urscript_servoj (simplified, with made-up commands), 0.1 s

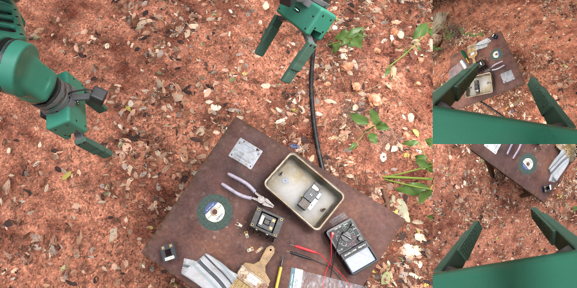R joints 14 -62 33 147 142 134 -116, 214 -239 295, 24 14 -96, 82 -55 12, 104. L joints 7 -41 84 69 102 -140 124, 398 113 343, 2 -70 -71, -85 36 -38, 104. Torso joints 38. Base. Camera 570 -258 943, -22 24 -95, 74 67 0
right: servoj([0.2380, -1.0870, 0.5824, 2.5611, 2.4710, 2.3460, -2.0297])
right: rq_move(0)
left: servoj([0.1151, -0.7112, 1.4682, 1.2043, 1.7734, -2.4394, 2.1660])
left: rq_move(0)
set_torso([0.038])
set_base([0.000, 0.000, 0.0000])

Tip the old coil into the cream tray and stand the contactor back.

right: servoj([0.2374, -1.0872, 0.5832, 2.5605, 2.4696, 2.3470, -2.0301])
left: servoj([0.1154, -0.7126, 1.4679, 1.2063, 1.7728, -2.4383, 2.1654])
set_base([0.002, -0.009, -0.1073])
